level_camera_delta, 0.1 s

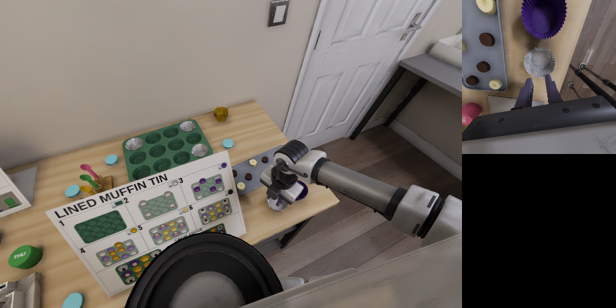R 141 590 277, 0 100 0, 72 0 -69, 25. Base. Head -16 52. Camera 668, 0 79 62, 100 0 0

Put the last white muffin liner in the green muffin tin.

R505511503500500500500 B500500500
